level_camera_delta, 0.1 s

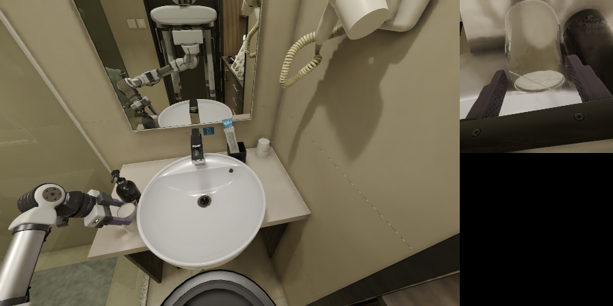R -373 556 304, 39 87 31, -62 0 79, 74. Base. Camera 649, 0 67 74, 100 0 0

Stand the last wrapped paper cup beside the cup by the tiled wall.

R504508504500500500500 B500500500
